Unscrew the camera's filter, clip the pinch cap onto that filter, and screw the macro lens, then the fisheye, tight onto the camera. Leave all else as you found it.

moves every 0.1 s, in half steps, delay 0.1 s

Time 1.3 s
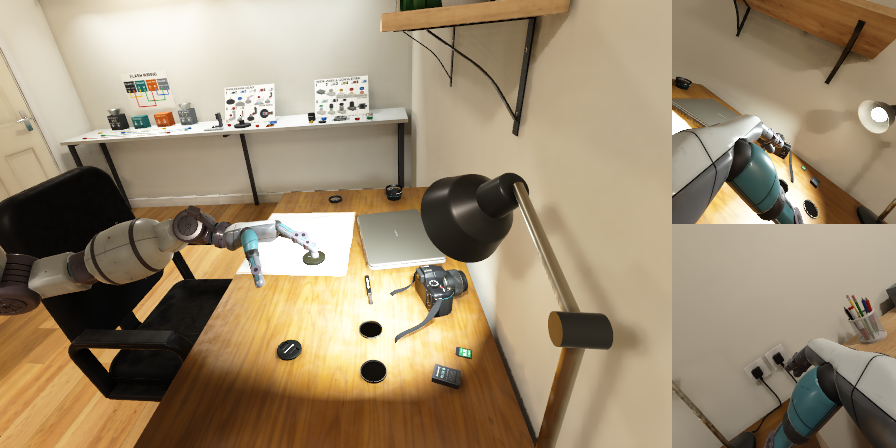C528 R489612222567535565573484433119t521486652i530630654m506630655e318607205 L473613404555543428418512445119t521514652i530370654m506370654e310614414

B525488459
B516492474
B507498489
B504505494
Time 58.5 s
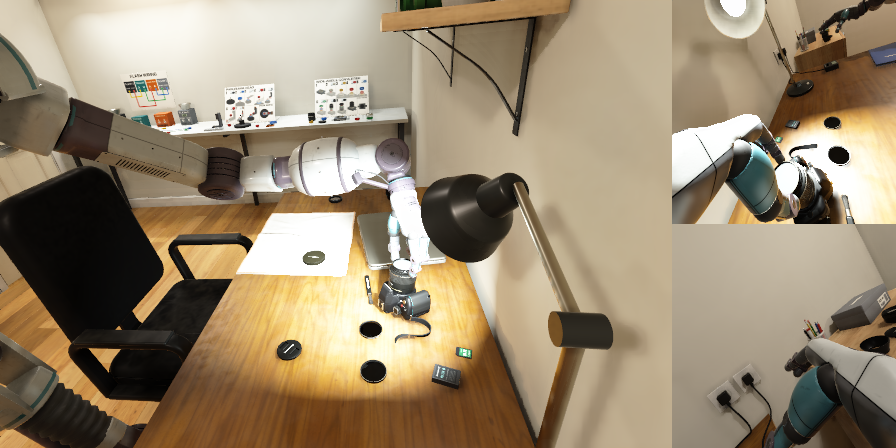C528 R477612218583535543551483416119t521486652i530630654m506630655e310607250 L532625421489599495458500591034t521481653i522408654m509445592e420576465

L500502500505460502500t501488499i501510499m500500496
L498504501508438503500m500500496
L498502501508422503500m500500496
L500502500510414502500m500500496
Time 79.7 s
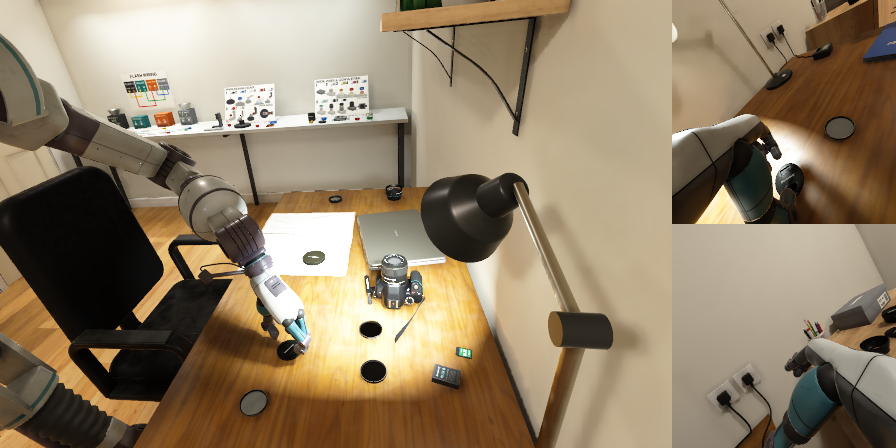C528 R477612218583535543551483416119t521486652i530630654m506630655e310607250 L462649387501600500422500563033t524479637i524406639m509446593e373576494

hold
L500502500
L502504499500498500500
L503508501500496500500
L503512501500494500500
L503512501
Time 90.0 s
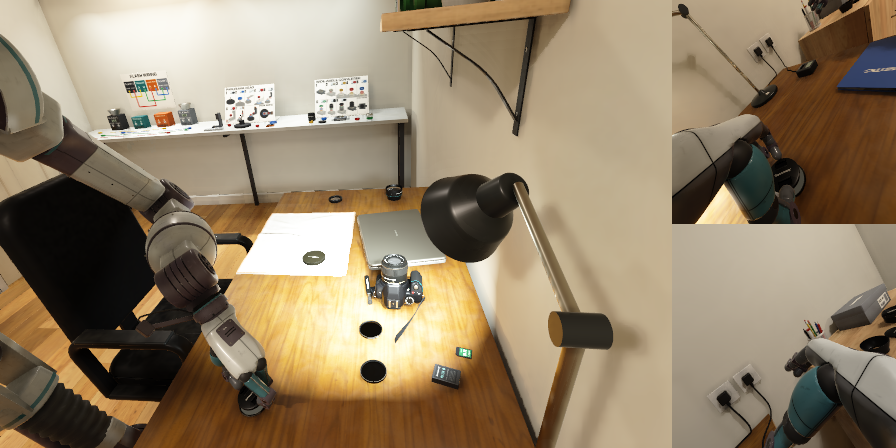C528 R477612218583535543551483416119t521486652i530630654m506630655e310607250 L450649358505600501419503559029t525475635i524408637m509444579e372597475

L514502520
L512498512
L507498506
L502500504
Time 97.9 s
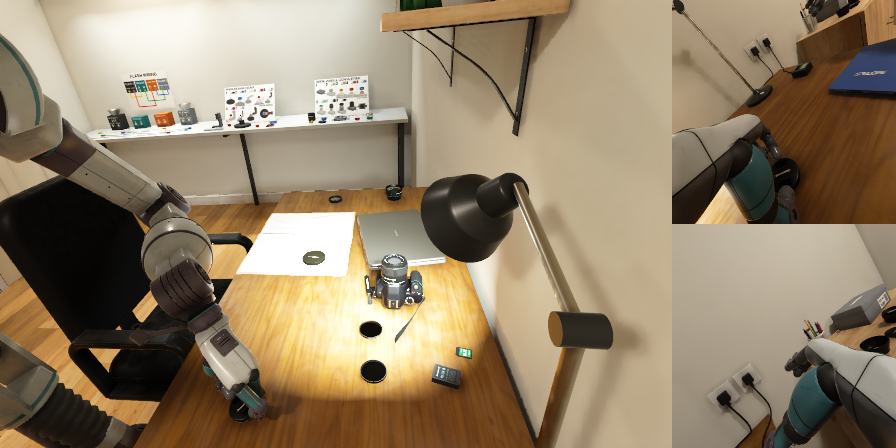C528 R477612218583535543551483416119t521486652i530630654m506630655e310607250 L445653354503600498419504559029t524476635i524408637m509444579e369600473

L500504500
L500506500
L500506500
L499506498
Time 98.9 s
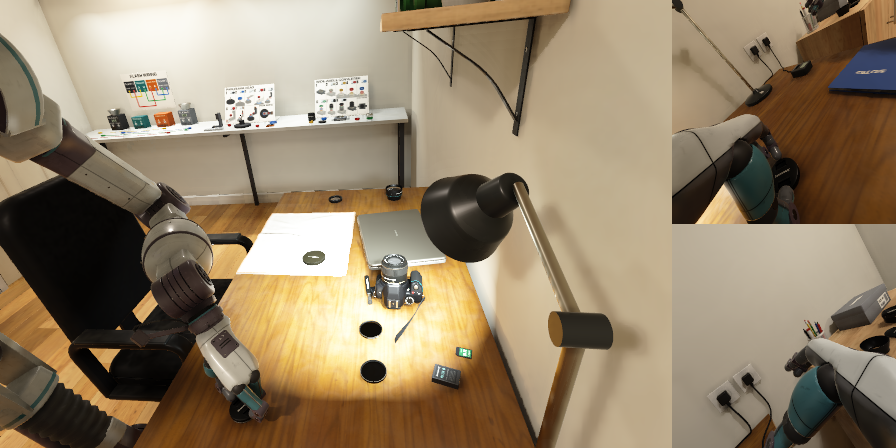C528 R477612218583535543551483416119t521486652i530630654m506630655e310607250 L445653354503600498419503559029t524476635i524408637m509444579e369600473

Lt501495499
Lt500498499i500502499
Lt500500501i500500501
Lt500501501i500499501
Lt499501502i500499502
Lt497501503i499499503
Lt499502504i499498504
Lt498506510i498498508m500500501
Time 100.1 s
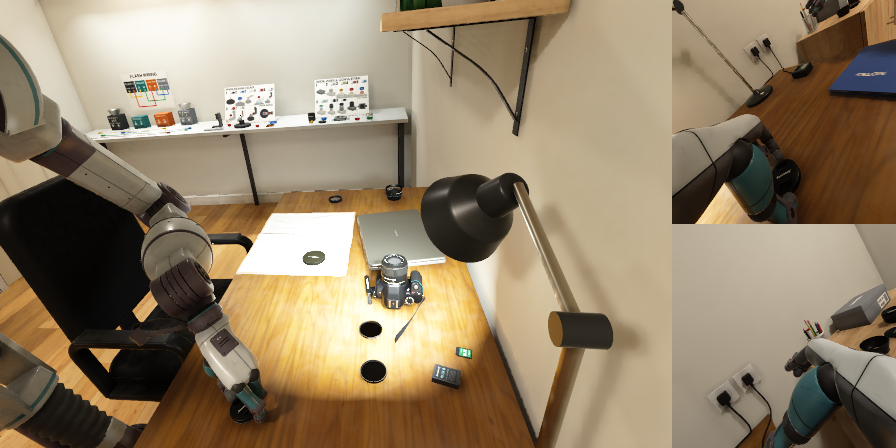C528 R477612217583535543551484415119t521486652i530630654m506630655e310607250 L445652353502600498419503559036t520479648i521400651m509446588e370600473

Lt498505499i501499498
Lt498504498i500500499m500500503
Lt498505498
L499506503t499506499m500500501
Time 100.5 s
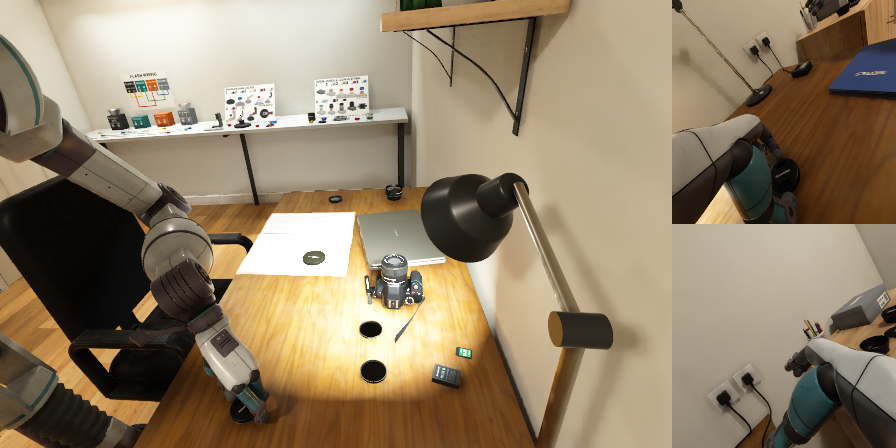C528 R477612218583535543551483416119t521486652i530630654m506630655e310607250 L445653353503600498419503559038t519481645i521399650m509446593e369600473

L499502503
L499498503t502503499
L500494500
L500488500t502500502
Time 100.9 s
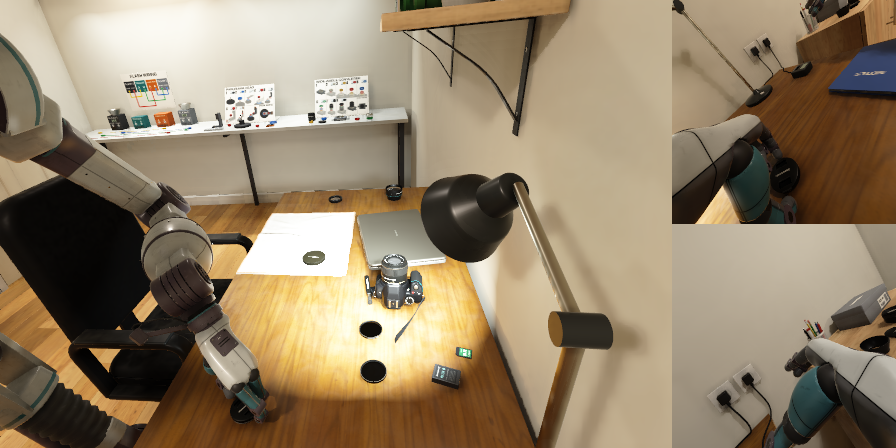C528 R477612218583535543551483416119t521486652i530630654m506630655e310607250 L445652354503600498419504559042t520485644i521399650m509446593e369600473

L500482500t501499503
L500480500t501499503
L500480500
L500486500t500501501
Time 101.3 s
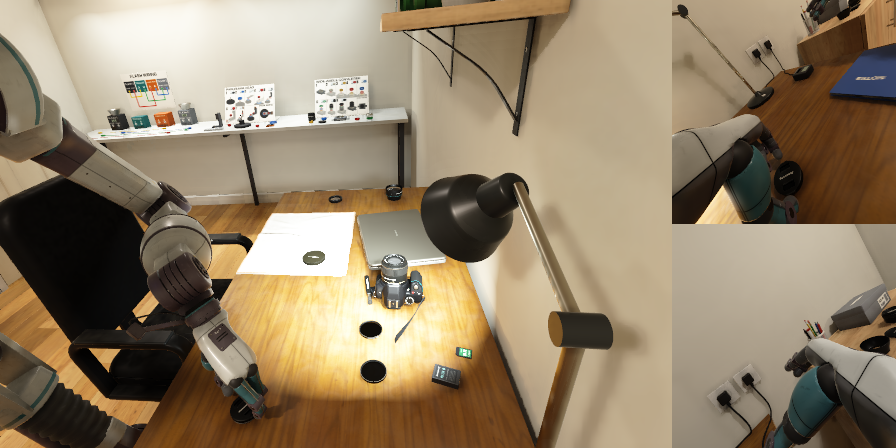C528 R477612218583535543551483416119t521486652i530630654m506630655e310607250 L445649354503600498419504559041t521484648i521399650m509446593e370599473

Lt500501501
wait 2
Li500499500
Lt501504501i500495502
Lt501512504i500487504
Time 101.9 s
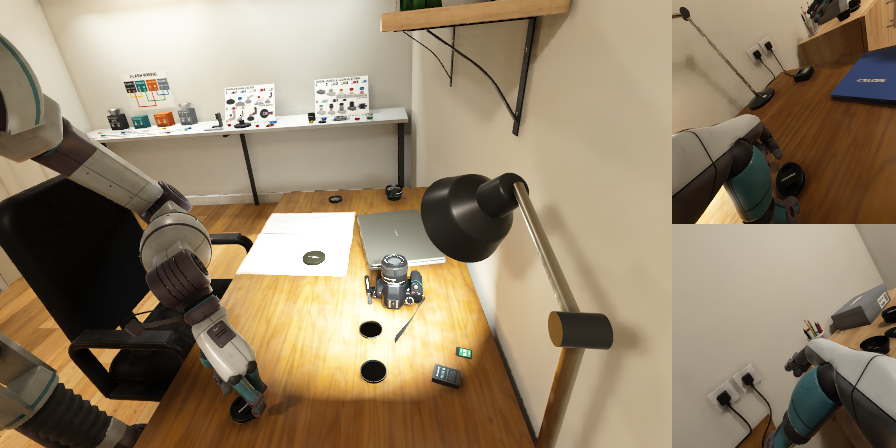C528 R477612218583535543551483416119t521486652i530630654m506630655e310607250 L445648354503600498419504559044t522486649i521397650m509446593e370599473

Lt499521504i500482504
Lt498521502i501479501
Lt503515500
Lt501508499
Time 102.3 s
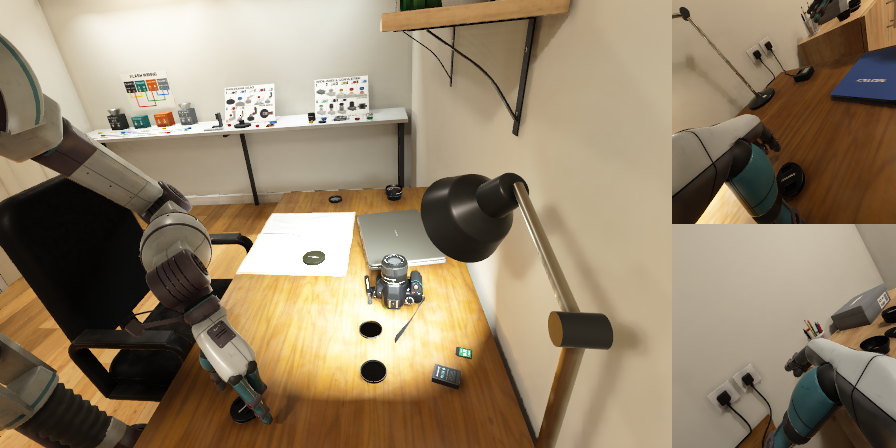C528 R477612218583535543551483416119t521486652i530630654m506630655e310607250 L445648354503600498419504559082t521511653i522372653m509446593e370599473

Lt500503499
Li500498499
L502498504t499499500i499502500
L505494522500496500500t499495501i499505501
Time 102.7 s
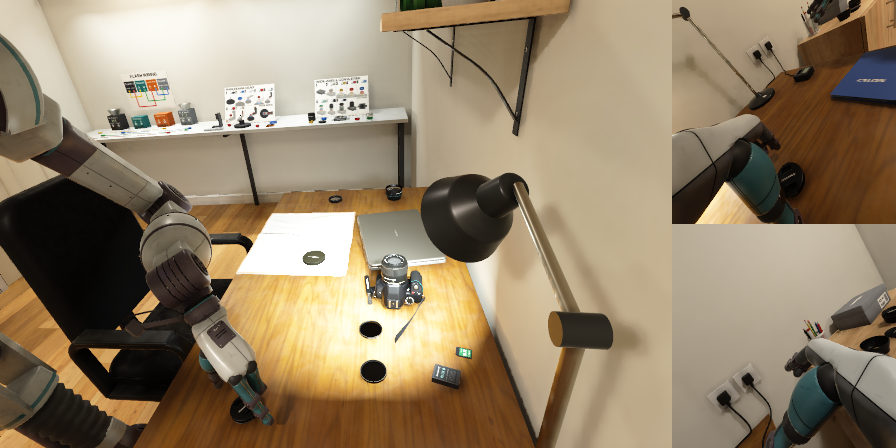C528 R477612218583535543551483416119t521486652i530630654m506630655e310607250 L445647354503600498419504559082t522513652i522375654m509446593e370599474

L508490542500492500500t500492501i500506500
L512486565500488500500t500490501i500505499
L514480579501484502500t500490501i500507499
L518476597501482502500t500490500i500508499e474444563
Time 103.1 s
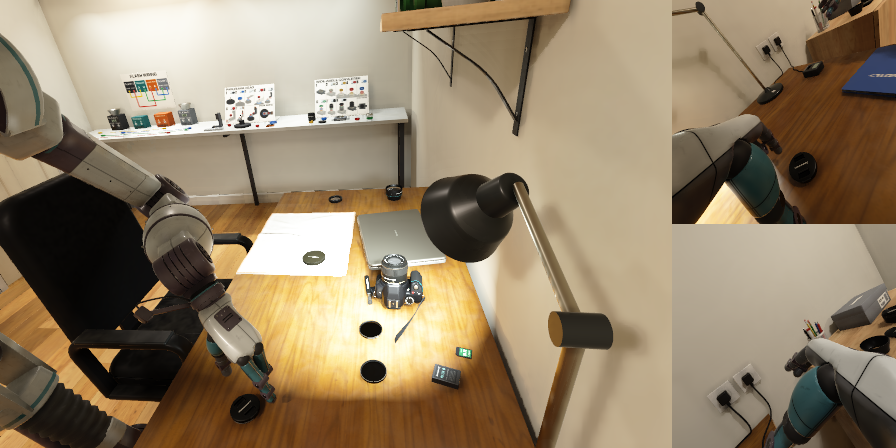C528 R477612218583535543551483416119t521486652i530630654m506630655e310607250 L447644366503600498415503552066t522502653i522385655m509446593e366593481

L519476610501480502500t500489500i500505500e470434569
L522476622500476500500t500491500i500505500e464426571
L524478625500474500500t500497500i500505500e460424567
L524482630500474500500t500501500i500501500e460418562
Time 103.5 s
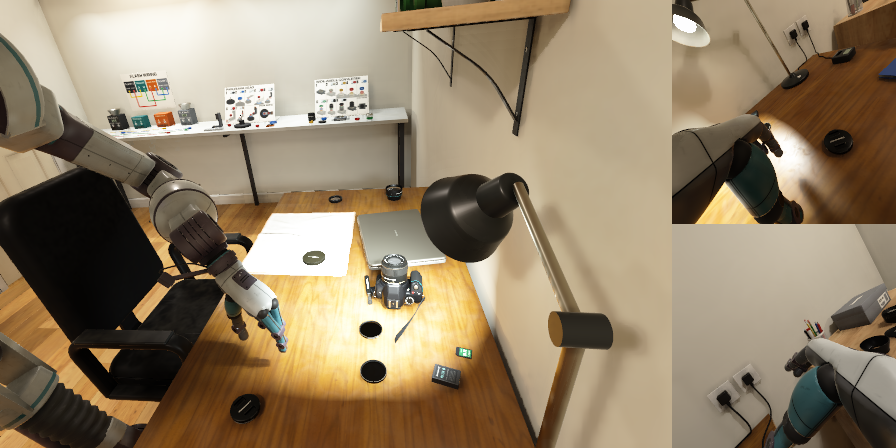C528 R477612218583535543551484416119t521486652i530630654m506630655e310607250 L451640386502600498408503540052t522491653i522392655m509446593e361583492

L524490630501476502500t500496500i500504500m500500498
L525498632501476502500t500499500i500501500m499500500
L527500631500474500500i500501500m500500501
L525502632500474500500t500499500m500500501
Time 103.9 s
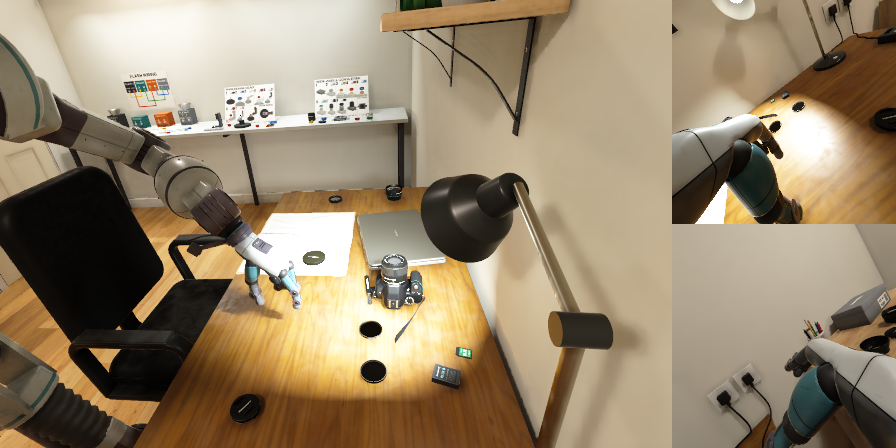C528 R477612218583535543551483416119t521486652i530630654m506630655e310607250 L456638417502600498402502521049t522490653i522395655m508446593e351562506

L523500632501474502500t500499500
L524500634501474502500
L526500633500474500500e484430527
L525502632502474499500
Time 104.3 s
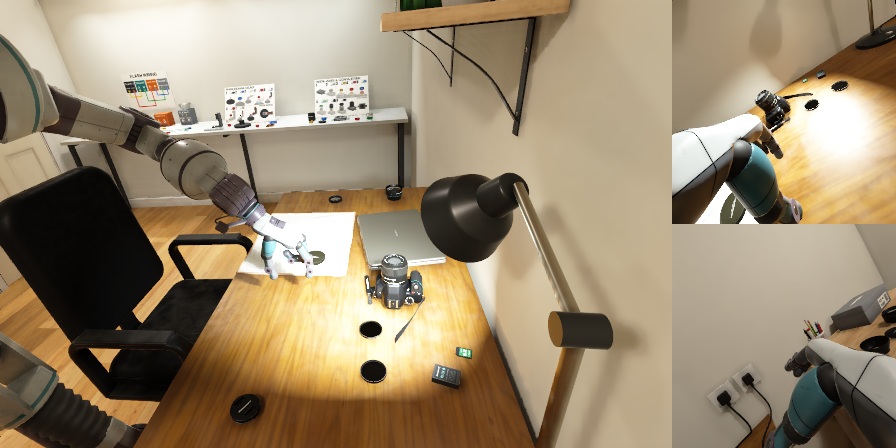C528 R477612218583535543551483416119t521486652i530630654m506630655e310607250 L461638444501600498400501503049t522489653i522395655m508446593e346548512

L525500632503474501500
L524500630501476502500
L526500633500476500500
L525502632500474500500
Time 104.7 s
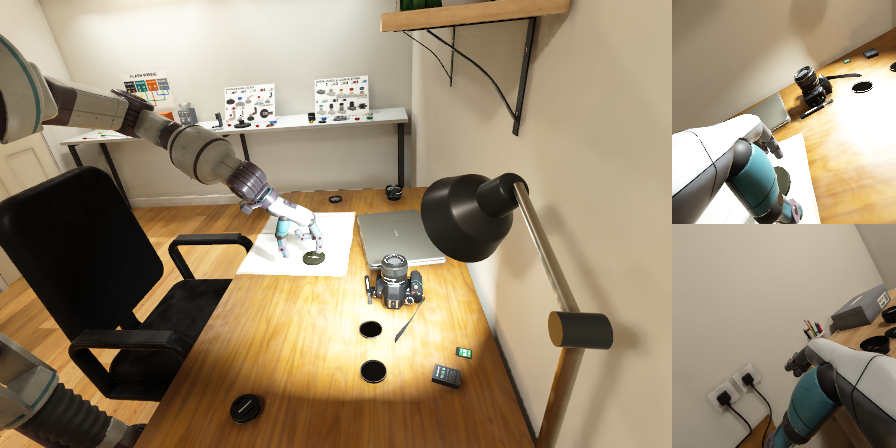C528 R477612218583535543551483416119t521486652i530630654m506630655e310607250 L466638471501600498401501485049t522489653i522395655m508446593e344538515

L525500632502474499500
L527500631503474501500
L525500632503474501500
L525500632502474499500
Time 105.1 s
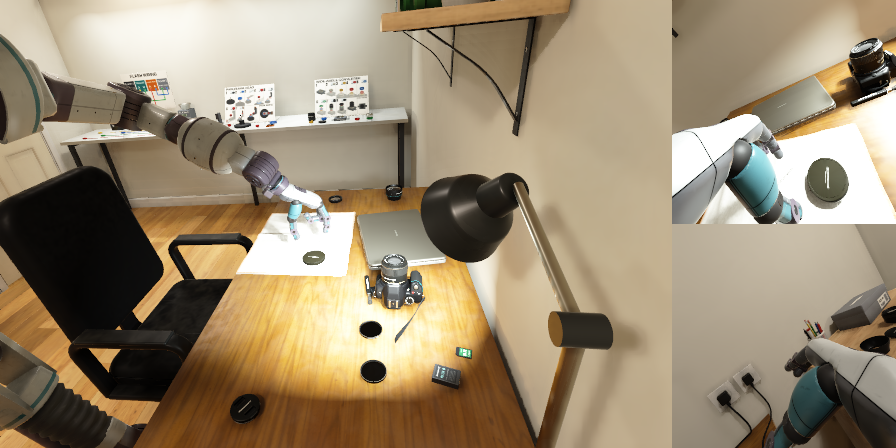C528 R477612218583535543551483416119t521486652i530630654m506630655e310607250 L471638498500600499406500467049t522489653i522395655m508446593e345535516

L526500633502474499500
L526500633503474501500e516512497
L525500632503474501500e523518496
L527500631502474499500e525526493
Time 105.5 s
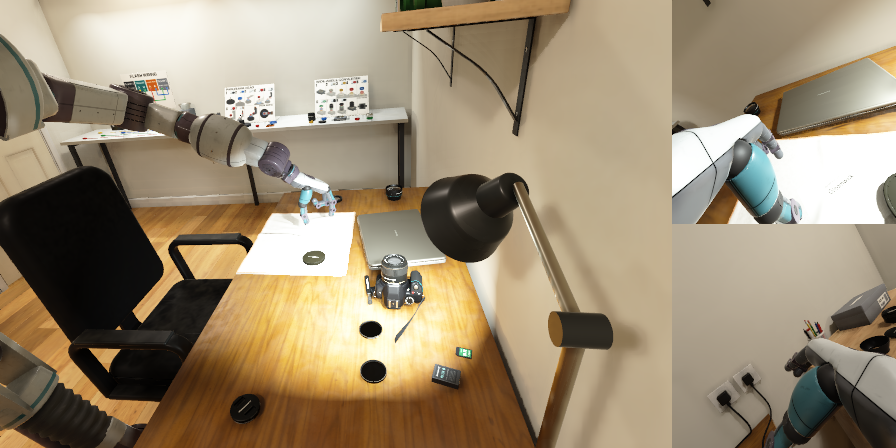C528 R477612218583535543551483416119t521486652i530630654m506630655e310607250 L476638526500600499413500450049t522489653i522395655m508446593e348537515

L527504631502474499500e531536490
L527502633503476501500
L524510630503476501500
L528508628504474498500
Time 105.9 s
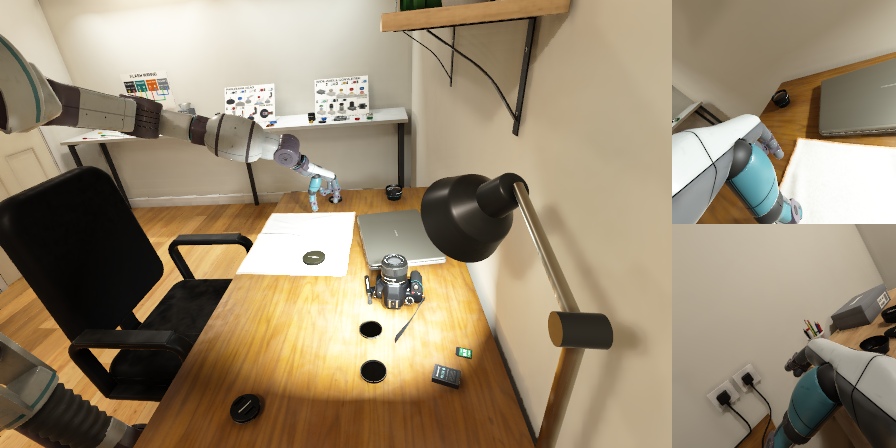C528 R477612218583535543551483415119t521486652i530630654m506630655e310607250 L481638553500600498423499436049t522489653i522395655m508446593e355545513

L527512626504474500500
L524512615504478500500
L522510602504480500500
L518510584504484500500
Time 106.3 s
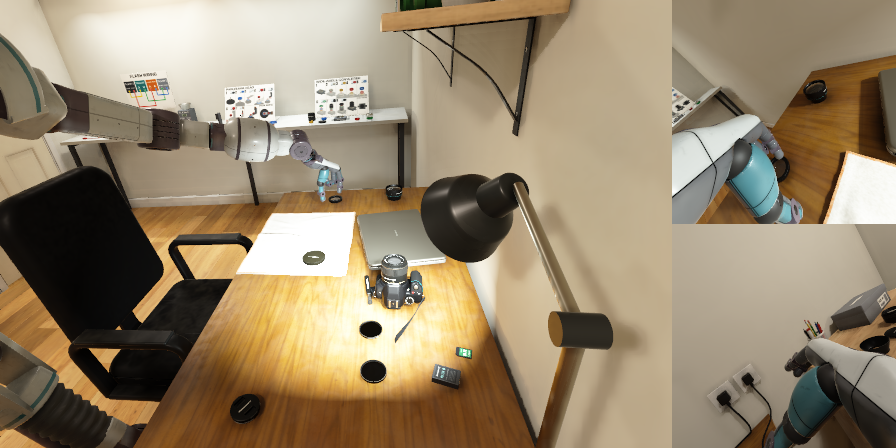C528 R477612218583535543551483415119t521486652i530630654m506630655e310607251 L486641577500600498435499424048t522489653i522395655m508446593e370554507

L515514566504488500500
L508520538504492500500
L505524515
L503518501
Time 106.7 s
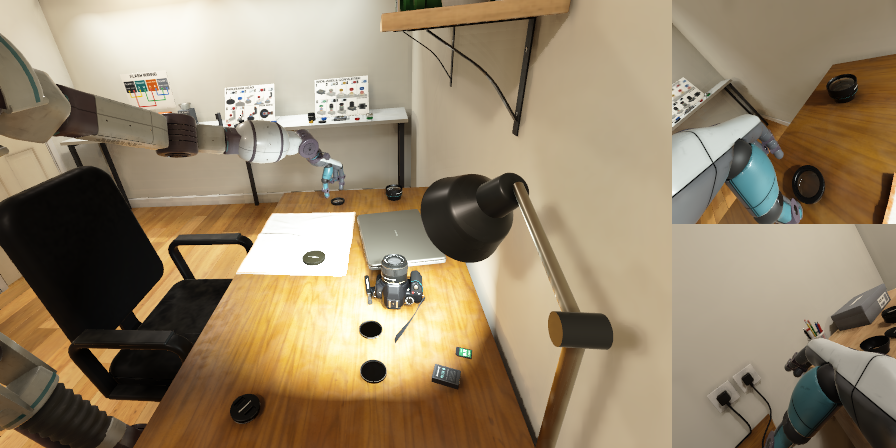C528 R477612218583535543551483415119t521486652i530630654m506630655e310607251 L488644586500600499440499420048t522489653i522395655m508446593e381558503

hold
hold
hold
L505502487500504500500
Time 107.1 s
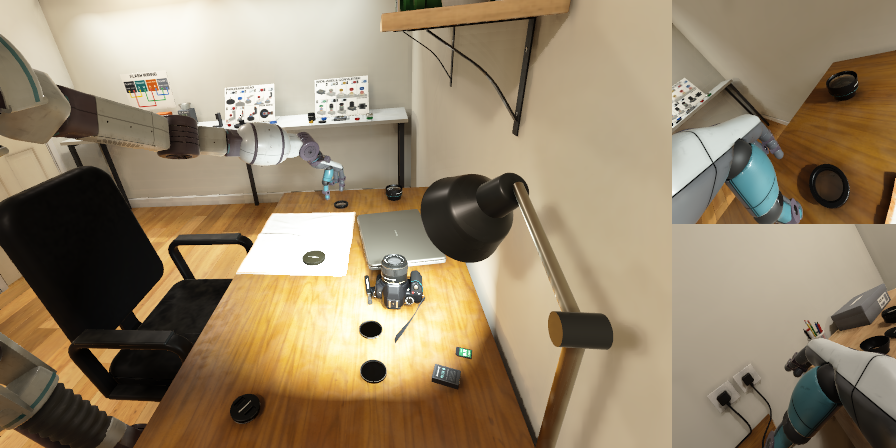C528 R477612218583535543551483415119t521486652i530630654m506630655e310607250 L488645586500600500440500420048t522489653i522395655m508446593e381558503

L510502474500508500500e491494504
L515502460500512500500e487494506
L518500457500516500500e485496505
L516504453498516501500
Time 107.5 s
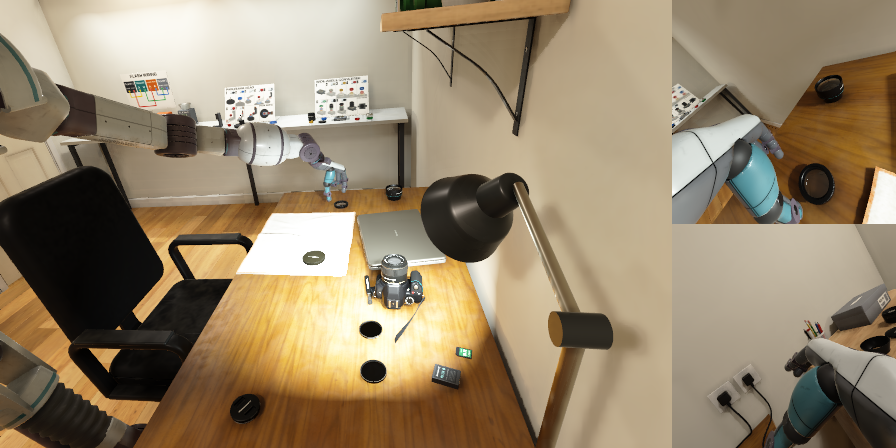C528 R477612218583535543551483416119t521486652i530630654m506630655e310607250 L490645579500600500434500425048t522489653i522395655m508446593e378557504

L518500457500514500500
L515498465500512500500
L509502472498510501500
L506500484
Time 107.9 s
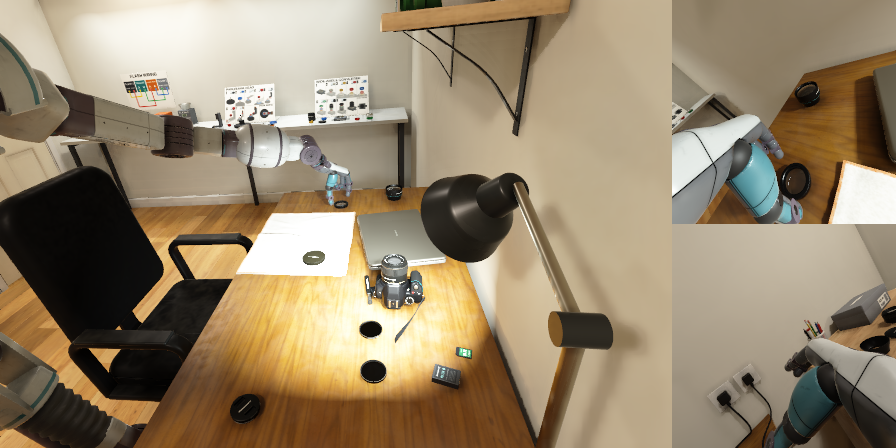C528 R477612218583535543551483416119t521486652i530630654m506630655e310607250 L493646572499600501427500431048t522489653i522395655m508446593e376558504

hold
hold
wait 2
L500504500
L500508500
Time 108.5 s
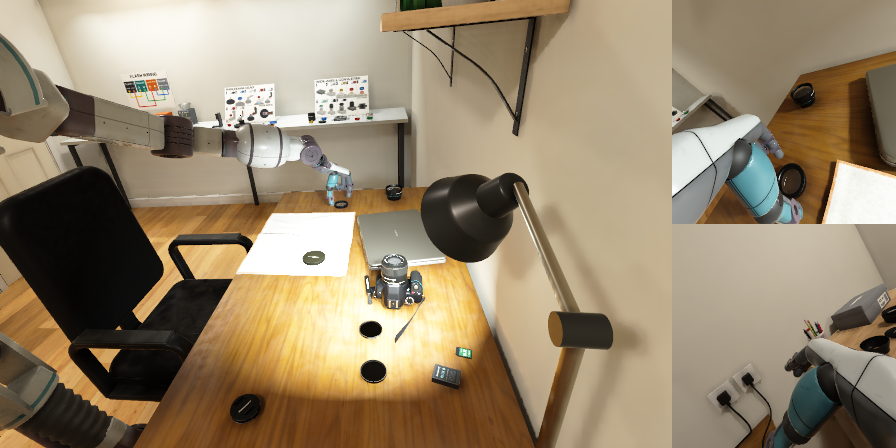C528 R477612218583535543551483416119t521486652i530630654m506630655e310607250 L494645571499600500427500432048t522489653i522395655m508446593e376558504

L501512502
L501512502
L500512500
L500510500
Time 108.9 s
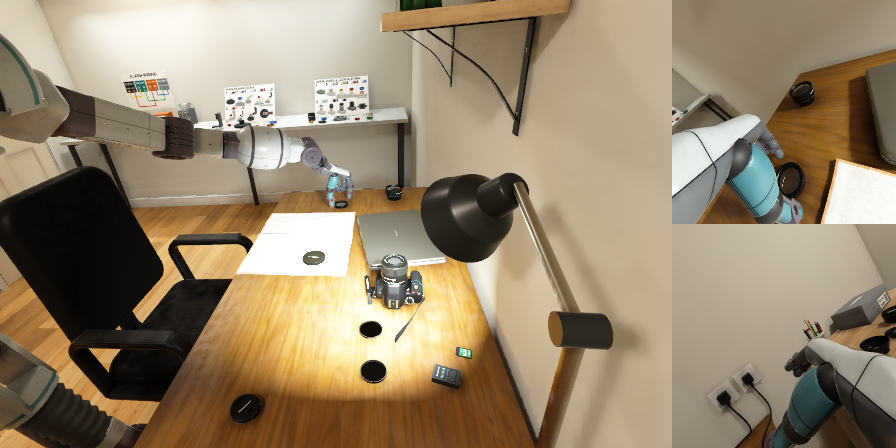C528 R477612218583535543551483416119t521486652i530630654m506630655e310607250 L494648571499600500427499432048t522489653i522395655m508446593e378559503

L500510500
L500510500
L500512500
L501512502
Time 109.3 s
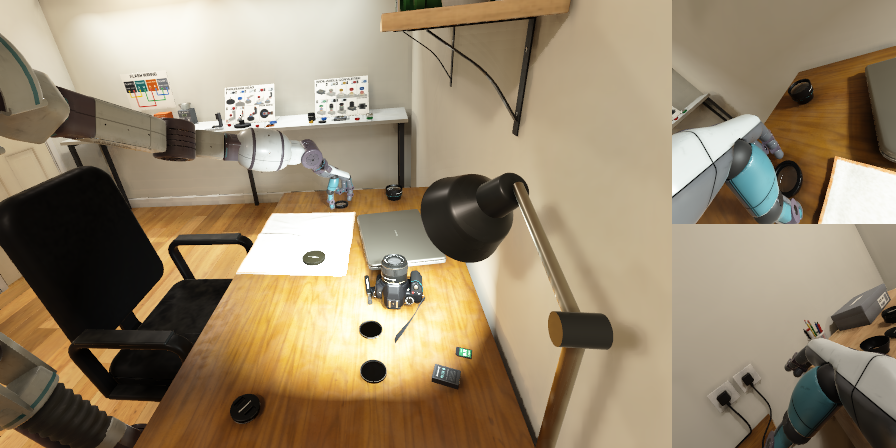C528 R477612218583535543551483416119t521486652i530630654m506630655e310607250 L494650571499600500427500432048t522489653i522395655m508446593e378560502

L500512500
L500500500
hold
L500500500
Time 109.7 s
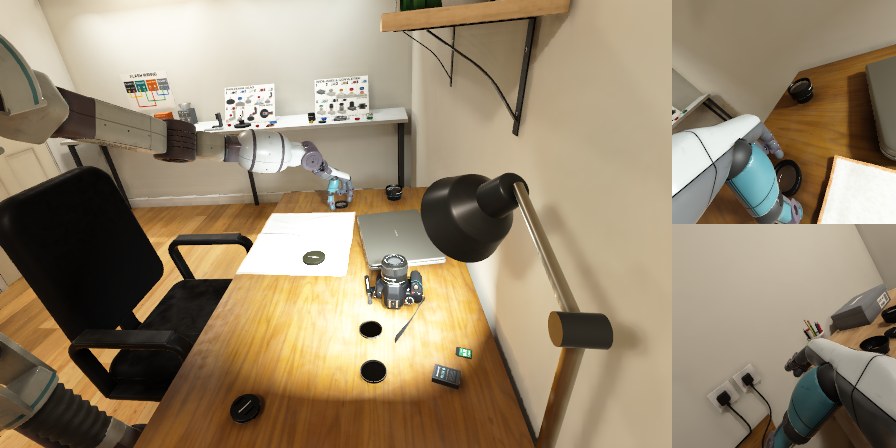C528 R477612217583535543551484415119t521486652i530630654m506630655e310607250 L494650571500600500427500432048t522489653i522395655m508446593e379560502

hold
hold
hold
Lt500499500i500502500
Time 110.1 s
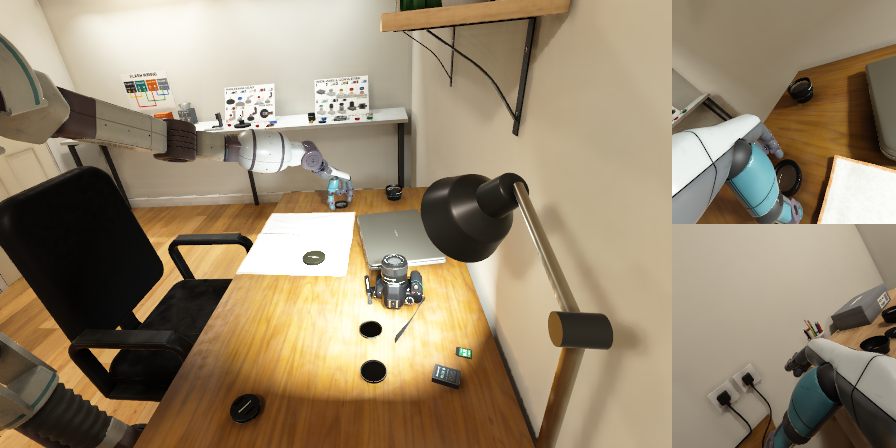C528 R477612218583535543551483415119t521486652i530630654m506630655e310607250 L494650571500600500427500432049t522489653i522395655m508446593e378560502

L498500501499500498500t500495500i500505500
Lt500492500i500509500
Lt500490500i500510500
Lt500490500i501511500
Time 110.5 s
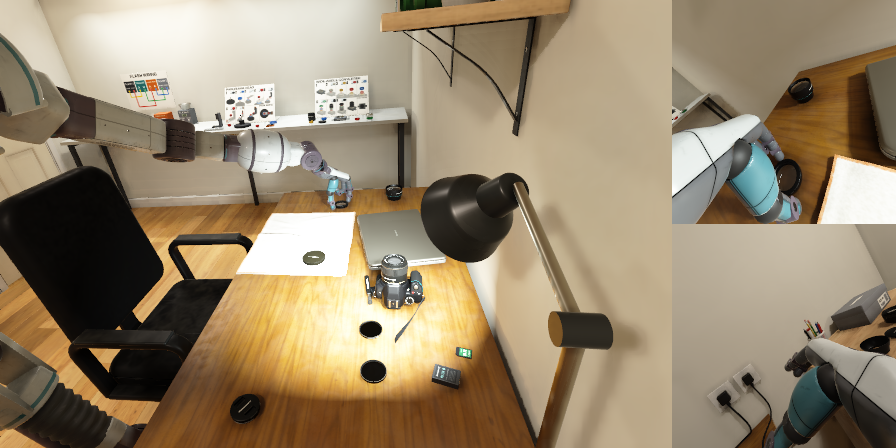C528 R477612218583535543551483416119t521486652i530630654m506630655e310607250 L494650571500600500427500432037t522482654i521403655m508446593e378560502

Lt500492500i500505500
Lt500500499i500502500
Lt500497499i500506499m500500497
Lt501493499i501509499m500501496
Lm500500496
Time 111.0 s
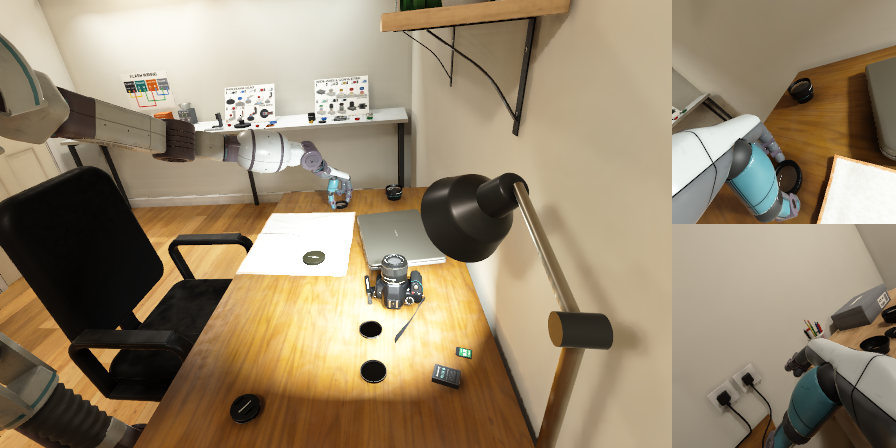C528 R477612218583535543551483416119t521486652i530630654m506630655e310607250 L494650571500600500427500432035t521481653i521405655m508446591e378560502

Lt501490499i501510499m500500496
L500498500m500500496
L500486500t500490499m500500496
L502470495500498500500m500500496
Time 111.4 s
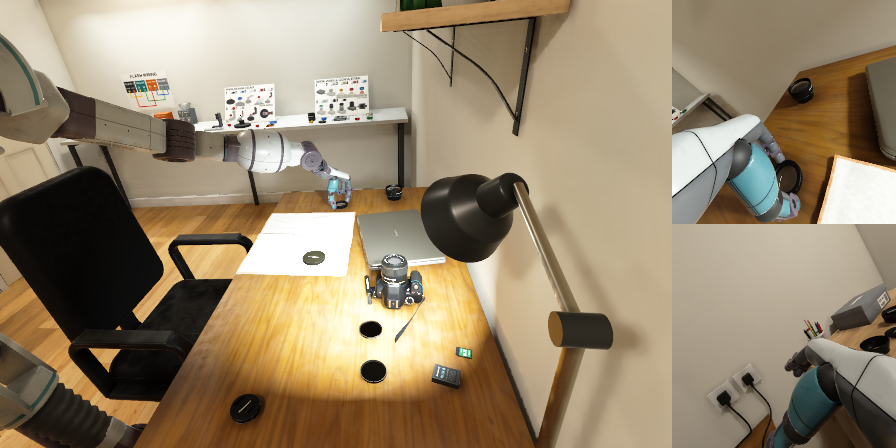C528 R477612218583535543551483416119t521486652i530630654m506630655e310607250 L494650571500600500427500432034t522480653i521406655m508446586e377560503

L505462473500494500500
L510466449498488501500t501490499m500500496
L514470424498484501500
L518466408498480501500
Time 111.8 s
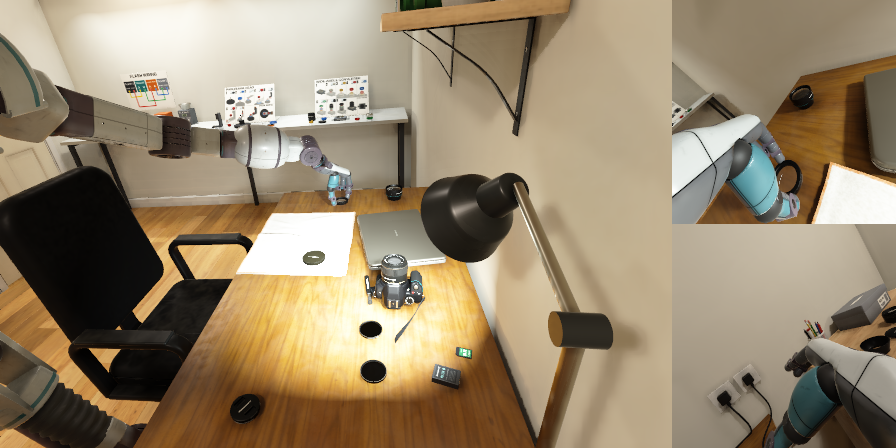C528 R477612218583535543551483416119t521486652i530630654m506630655e310607250 L495643564500600499431500428034t521480653i521406655m508446581e373557505

L523466391496476502500m500499498
L524468379496472502500e506506495
L526468374496472502500e517512490
L527470371497472503500e527520483
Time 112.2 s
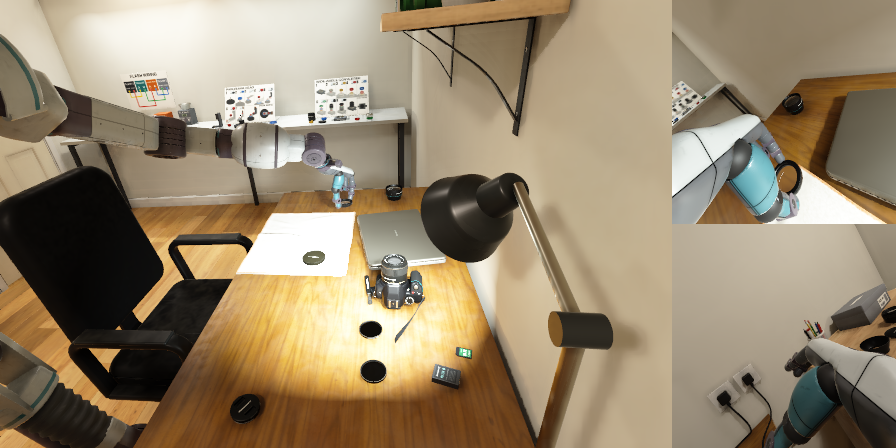C528 R477612218583535543551483415119t521486652i530630654m506630655e310607250 L499637542501600498445499417035t521480653i521406655m508445579e372558505

L526476369495472504500e539530475
L529474370495470504500e548534470
L527474371495470504500e556536464
L528476369495472504500e564538458
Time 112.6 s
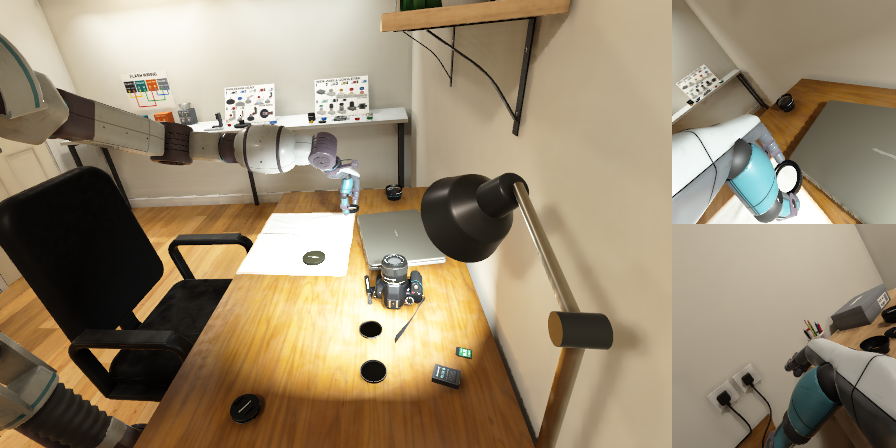C528 R477612218583535543551483415119t521486652i530630654m506630655e310607250 L505631516501600495463496407035t521480653i521406655m508445579e380565499

L528474369497472503500e570536451
L528474369498472505500e575536444
L528474369496470506500e579536438
L528476369496470506500e583534431
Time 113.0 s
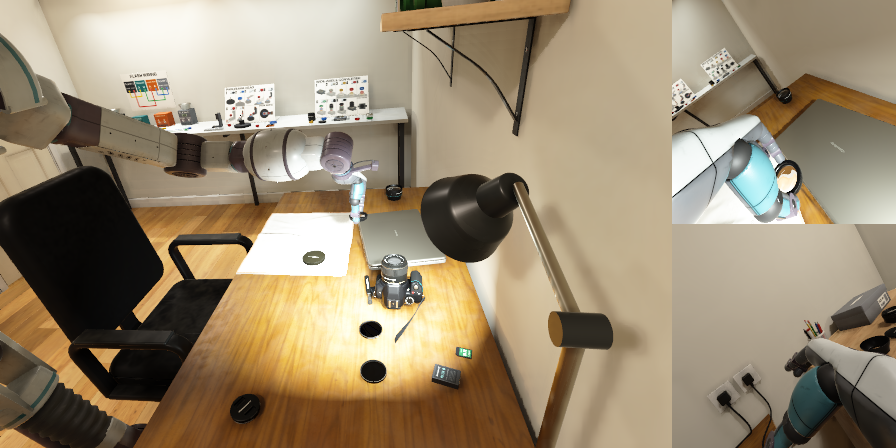C528 R477612218583535543551483415119t521486652i530630654m506630655e310607251 L510626489500600494483494402035t521480653i521406655m508445579e393572489

L526476369496472506500e583532427
L528474373498472505500e583528422
L523480386498476505500e576512435
L521482402498480505500e573460473
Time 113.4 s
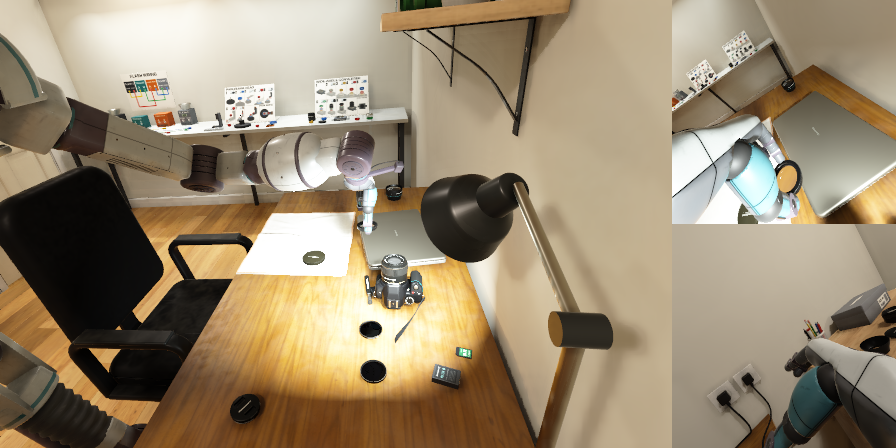C528 R477612218583535543551483415119t521486652i530630654m506630655e310607251 L515621463500600491503491400035t521480653i521406655m508445579e409578475

L519484412497482503500e577414505
L520484414497480503500e582398507
L517488411496478506500e581410490
L517486416496480506500e573426478
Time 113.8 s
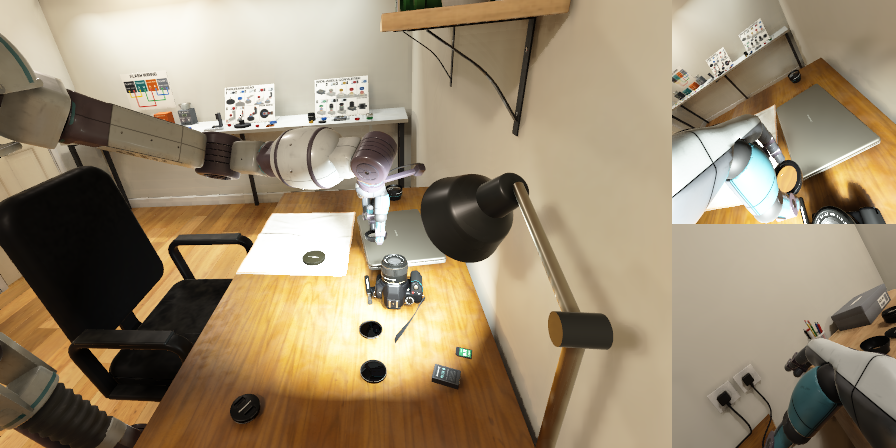C528 R477612218583535543551483415119t521486652i530630654m506630655e310607251 L519618445499600491517491402035t521480653i521406655m508445579e424561474

L516486425495484504500e562442472
L513492437495486504500e548460470
L510498454496490502500e536472473
L505510473498494501500e521484484
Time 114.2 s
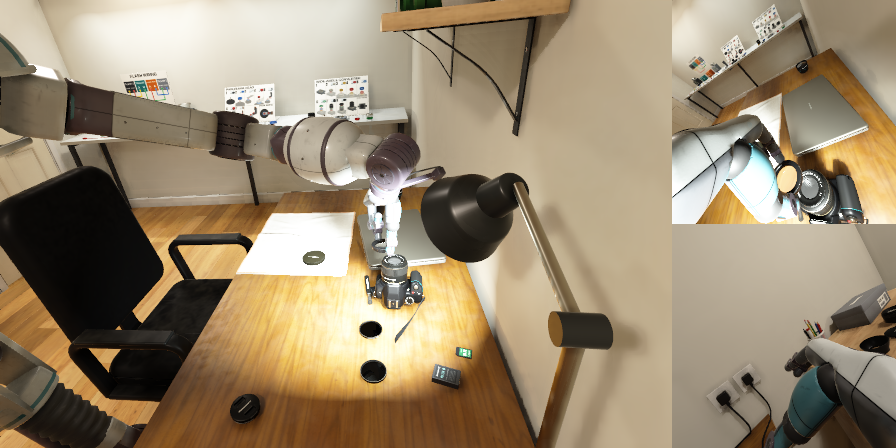C528 R477612218583535543551483415119t521486652i530630654m506630655e310607250 L521616430498599489529490405035t521480653i521406655m508445579e434552469

L502518490498498501500e510492493
L501512497e504496498
hold
hold
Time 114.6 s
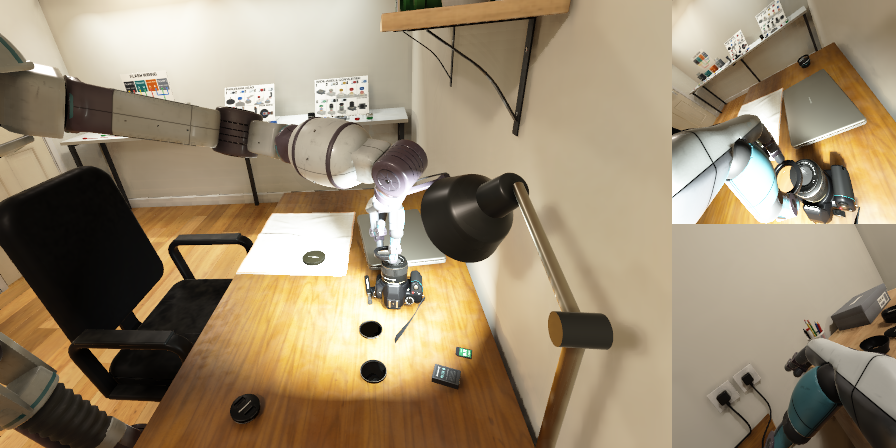C528 R477612218583535543551483416119t521486652i530630654m506630655e310607250 L522618428498599488531489405035t521480653i521406655m508445579e436550468

hold
hold
L505502502e504492500
L508506503e508486499
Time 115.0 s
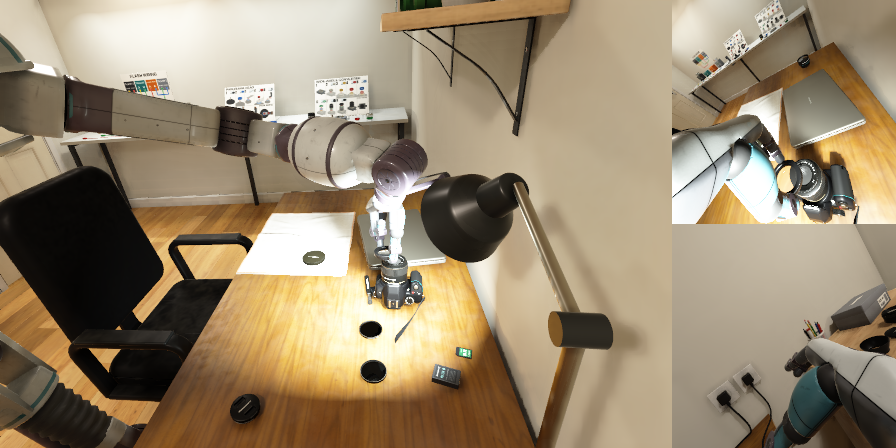C528 R477612218583535543551483416119t521486652i530630654m506630655e310607250 L522619428498599488530489405035t521480653i521406655m508445579e436550468

L511506504e510484498
L511504504e510484498
L511504504
L508506503
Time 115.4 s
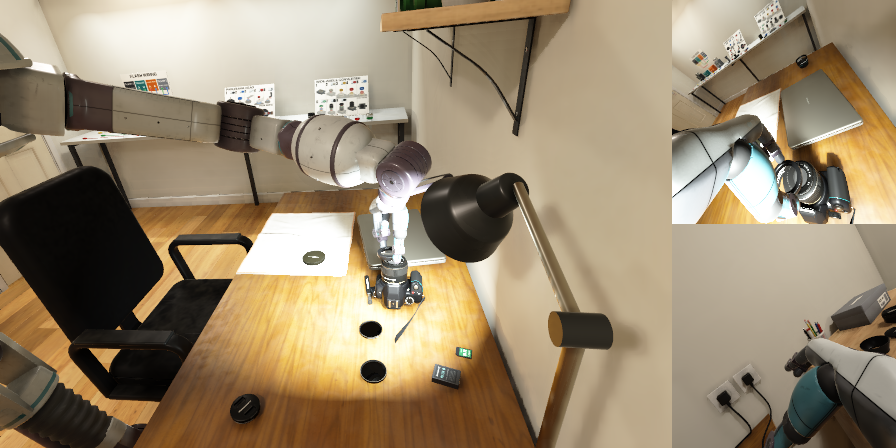C528 R477612218583535543551483415119t521486652i530630654m506630655e310607250 L524620429498599488530489405035t521480653i521406655m508445579e437548468

L508506503
L508506503502500499500
L508506503
L508506503
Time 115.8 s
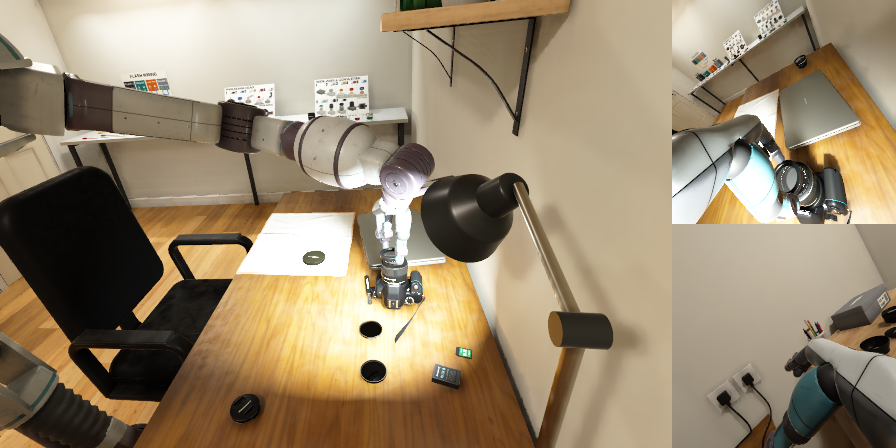C528 R477612218583535543551483416119t521486652i530630654m506630655e310607250 L526621429498599489530490405035t521480653i521406655m508445579e439548466

L505508502
L504510500
L502510499
L502510499
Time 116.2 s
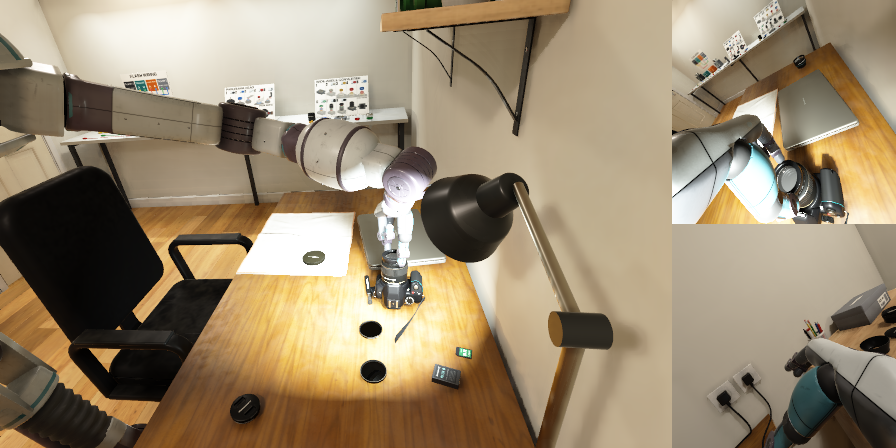C528 R477612218583535543551483416119t521486652i530630654m506630655e310607250 L527623430498599489530490405034t522480653i521406655m508445579e439548465

L499512498
L500500500
L500498500
hold
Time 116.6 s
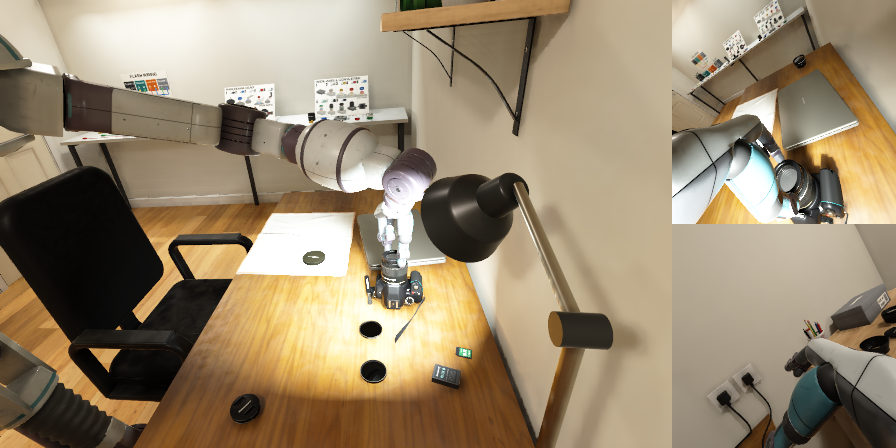C528 R477612218583535543551484415119t521486652i530630654m506630655e310607250 L527623430499599489530490405034t522480653i521406655m508445579e439549465

hold
hold
hold
L499502498499520498500
L500502496499542494500
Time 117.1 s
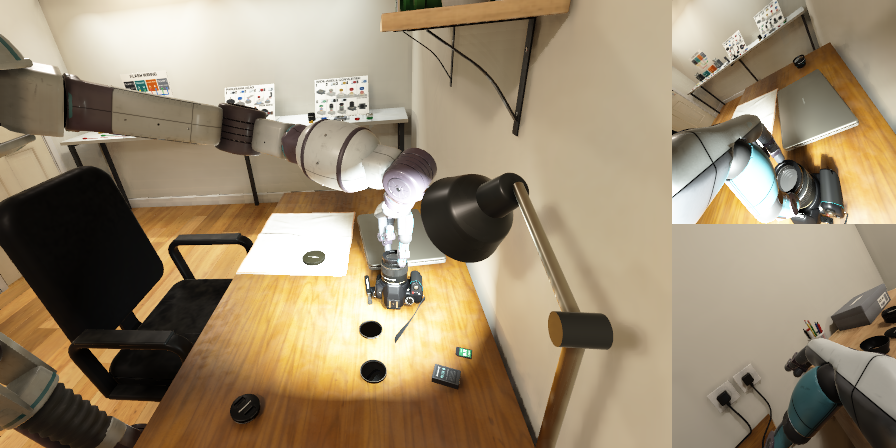C528 R477612218583535543551483415119t521486652i530630654m506630655e310607250 L527624430498599489526490404034t522480653i521405655m508445579e438548466

L499502498499568492500
L499502498498586490500e456474566
L499502498497596488500
L501502497497598488500e440470576
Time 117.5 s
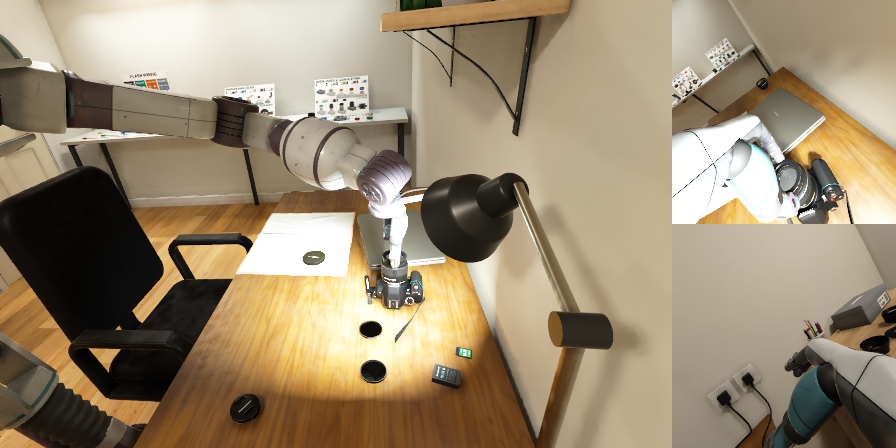C528 R477612218583535543551483416119t521486652i530630654m506630655e310607250 L527623430498599489471489405034t522479653i521405655m508445579e430544478

L499504498497600488500
L501502497497600488500e433472570
L499502498495600489500
L500502496494598487500e441474553
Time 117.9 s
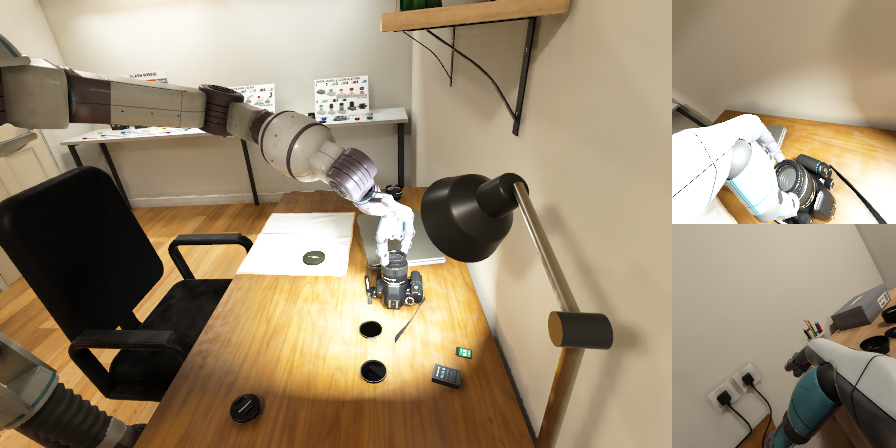C528 R477612218583535543551483416119t521486652i530630654m506630655e310607250 L528624429498599490416493447034t521479653i521405655m508445579e418538491

L499502498494592487500
L499502498495584489500
L499504498494574492500e480474520
L499502498495562494500e498464510
